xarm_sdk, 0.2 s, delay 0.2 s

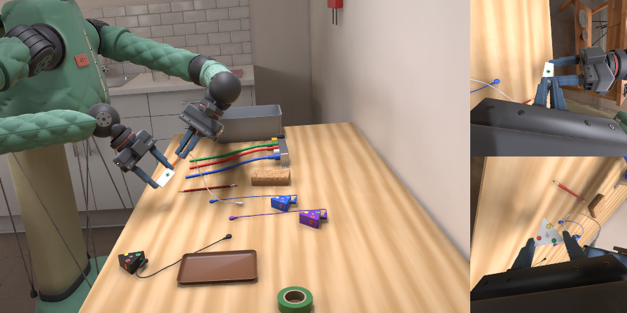R 559 -516 95, 61 10 -78, 49 73 48, 55. L 615 -489 149, -57 -37 -74, -82 20 54, 8. Camera 961 -1620 524, -17 93 -32, 99 15 -8
right.set_servo_cartesian([559.4, -516.0, 95.3, 148.4, 23.4, 132.5])
right.set_gripper_position(423)
left.set_servo_cartesian([614.9, -488.9, 148.8, 144.0, -24.3, -86.7])
left.set_gripper_position(58)

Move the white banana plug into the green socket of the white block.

right.set_servo_cartesian([565.5, -504.7, 91.8, 160.0, 33.6, 148.2])
right.set_gripper_position(346)
left.set_servo_cartesian([611.2, -485.0, 142.7, 149.4, -21.5, -89.1])
left.set_gripper_position(0)
